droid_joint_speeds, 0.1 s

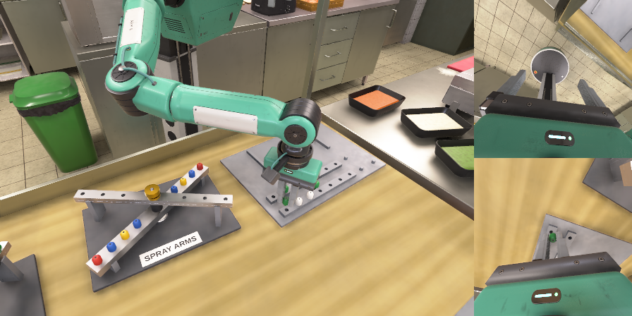R joints 59 49 -55 70 -112 92 -83, 679 -473 58, 0 0 -100, -99 -12 -1, 14. L joints 111 24 -81 123 -65 94 -79, 371 26 353, 1 0 -100, 0 -100 0, 110. Torso joints 713. Base. Camera 823 -899 549, -42 64 -65, 83 56 1

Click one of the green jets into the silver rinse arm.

[-0.03, 0.42, 0.11, 0.43, 0.20, 0.16, 0.03, 1.00, 0.00, 0.00, 0.00, 0.00, 0.00, 0.00, 0.00, 0.00, -0.001, 0.000, 0.000, 0.00]
